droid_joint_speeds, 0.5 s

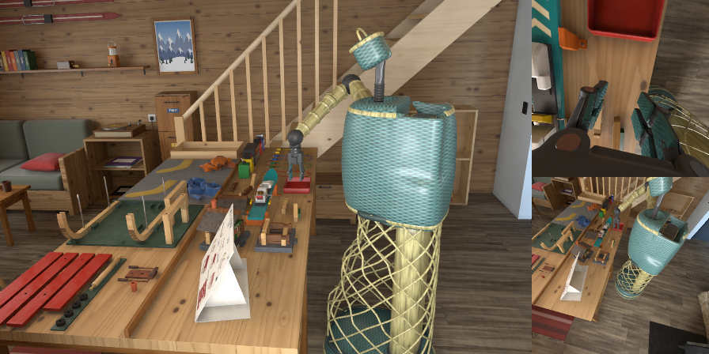R joints 122 54 37 128 89 60 -33, 562 -271 150, 1 -1 -100, -99 -16 0, 51. Torso joints 711. Base. Camera -392 1871 951, 45 -83 -32, -89 -46 -4

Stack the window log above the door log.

[-0.05, -0.09, 0.05, -0.01, 0.03, -0.06, 0.03, 0.54, 0.000, 0.000, 0.000, -0.002]
